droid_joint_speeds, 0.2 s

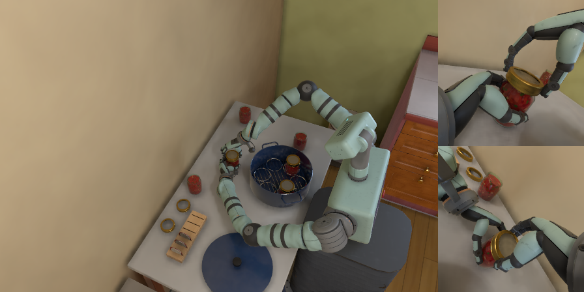R joints 112 49 -111 92 85 -42 73, 607 -94 932, 0 0 -100, 94 33 0, 61, tips 12 3 105, 18 76 105, 4 76 105. L joints 65 23 -60 60 138 -23 7, 606 -96 880, -23 -92 -33, -97 24 -1, 59, tips 13 -5 104, 18 -76 105, 3 -77 105. Torso joints 218. Base. Camera 105 937 2345, 32 -57 -76, -90 -44 -4

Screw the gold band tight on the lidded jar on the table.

[0.34, -0.48, -0.29, -0.04, 0.15, -1.20, 2.47, 0.46, 0.004, 0.085, -0.014, -0.004, -0.063, -0.009, 0.000, -0.038, -0.005, 0.02, 0.02, -0.02, 0.03, -0.01, 0.02, 0.02, 0.45, 0.000, 0.000, 0.000, 0.000, 0.000, 0.000, 0.000, 0.000, 0.000, -0.005, 0.000, 0.000, 0.00]
